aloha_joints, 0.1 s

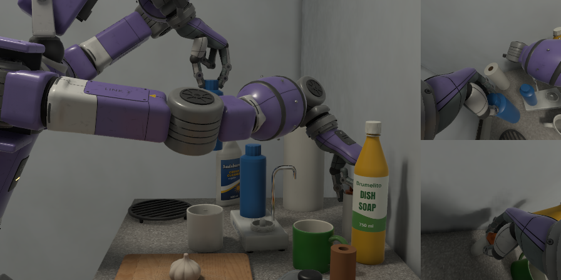R joints 110 3 -71 49 32 -92 82, 705 -69 87, 1 0 -100, 74 -67 1, 25, tips 15 26 124, 25 66 125, 5 66 125, -10 40 62. L joints 155 30 -85 119 91 -109 109, 434 69 311, -1 0 -100, -91 -42 1, 24, tips 15 -26 124, 24 -65 126, 6 -65 125, -10 -43 55. Torso joints 354. Base. Camera 365 -1027 371, 6 98 -17, 100 -6 -1
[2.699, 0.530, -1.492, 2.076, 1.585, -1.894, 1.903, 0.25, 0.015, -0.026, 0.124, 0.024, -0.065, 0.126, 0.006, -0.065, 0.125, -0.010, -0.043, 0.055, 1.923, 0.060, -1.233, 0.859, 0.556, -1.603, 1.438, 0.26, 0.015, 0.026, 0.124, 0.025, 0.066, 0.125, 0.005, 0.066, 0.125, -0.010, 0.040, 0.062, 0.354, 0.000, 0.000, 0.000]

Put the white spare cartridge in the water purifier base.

[2.699, 0.529, -1.492, 2.073, 1.586, -1.894, 1.901, 0.10, 0.018, -0.048, 0.117, 0.022, -0.051, 0.121, 0.006, -0.057, 0.122, -0.010, -0.042, 0.056, 1.924, 0.058, -1.232, 0.854, 0.558, -1.604, 1.435, 0.11, 0.020, 0.067, 0.105, 0.021, 0.045, 0.117, 0.005, 0.044, 0.116, -0.010, 0.041, 0.059, 0.354, 0.000, 0.000, 0.000]
